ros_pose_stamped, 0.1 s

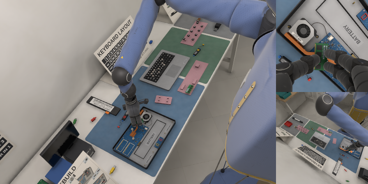R 640 -59 90, 0 0 -100, -51 86 0, 7, tips 0 -16 177, 15 14 178, -15 14 178. Base. Camera 207 581 1239, 33 -55 -77, -92 -35 -14
pose: {position: {x: 0.6397, y: -0.0592, z: 0.0903}, orientation: {x: 0.262, y: -0.965, z: 0.001, w: 0.002}}
gripper: {position: 0.0075}
thumb: {thumb_x: 0.0000, thumb_y: -0.0155, thumb_z: 0.1766}
index: {index_x: 0.0152, index_y: 0.0145, index_z: 0.1780}
middle: {middle_x: -0.0152, middle_y: 0.0145, middle_z: 0.1781}
base: {forward: 0.0000, left: 0.0000, turn_left: 0.000}

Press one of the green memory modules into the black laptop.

pose: {position: {x: 0.6588, y: -0.0011, z: 0.0907}, orientation: {x: 0.429, y: -0.903, z: 0.001, w: -0.002}}
gripper: {position: 0.0000}
thumb: {thumb_x: 0.0000, thumb_y: -0.0082, thumb_z: 0.1735}
index: {index_x: 0.0152, index_y: 0.0082, index_z: 0.1756}
middle: {middle_x: -0.0152, middle_y: 0.0077, middle_z: 0.1756}
